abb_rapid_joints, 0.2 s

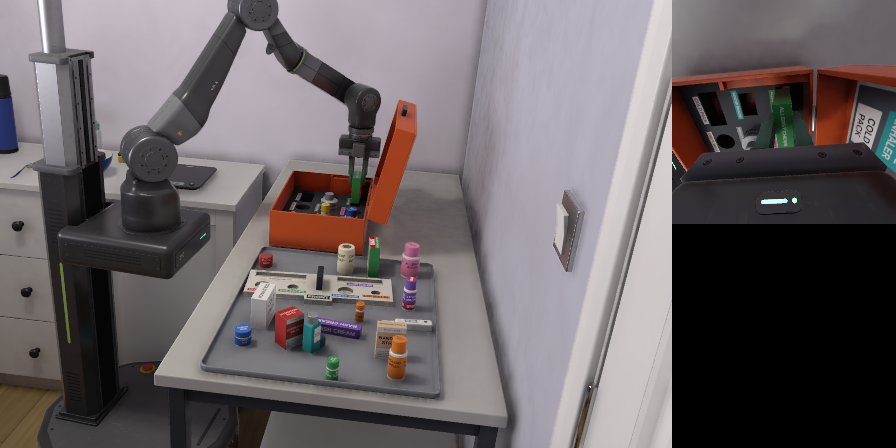R joints -39 44 76 0 60 -57, 530 300 937, 0 0 -100, 99 10 0, 23. Torso joints 457. Camera 800 -1412 1511, -17 91 -38, 98 21 6
MoveAbsJ [-39.2,43.8,75.5,0.0,60.3,-56.5], vmax, fine, tool0;
g_MoveTo 22.5;
Set_torso [456.9];

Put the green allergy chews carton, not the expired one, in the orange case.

MoveAbsJ [-39.2,44.5,76.0,0.0,59.1,-56.6], vmax, fine, tool0;
g_MoveTo 19.9;
